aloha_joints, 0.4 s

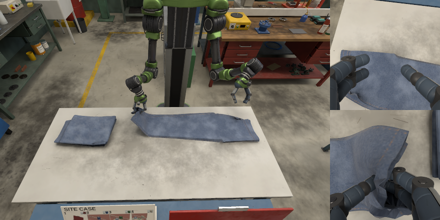R joints 20 6 114 33 -108 79, 532 -339 160, 33 -23 -91, -7 -97 22, 0, tips 0 -14 142, 12 1 145, -12 3 146. L joints 29 19 120 59 -112 84, 582 352 324, 62 0 -78, 0 -100 0, 46, tips 0 32 145, 12 -30 147, -12 -31 147. Torso joints 687. Base. Camera 1319 -174 1114, -65 3 -76, 3 100 1
[0.509, 0.334, 2.088, 1.031, -1.962, 1.467, 0.36, 0.000, 0.032, 0.145, 0.012, -0.030, 0.147, -0.012, -0.031, 0.147, 0.350, 0.113, 1.987, 0.582, -1.889, 1.380, 0.00, 0.000, -0.014, 0.142, 0.012, 0.001, 0.145, -0.012, 0.003, 0.146, 0.687, 0.000, 0.000, 0.000]

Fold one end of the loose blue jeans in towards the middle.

[0.509, 0.334, 2.088, 1.031, -1.962, 1.467, 0.37, 0.000, 0.032, 0.145, 0.012, -0.031, 0.147, -0.012, -0.032, 0.147, 0.302, 0.104, 2.023, 0.547, -1.885, 1.421, 0.00, 0.000, 0.009, 0.131, 0.012, -0.019, 0.133, -0.012, -0.019, 0.133, 0.687, 0.000, 0.000, 0.000]
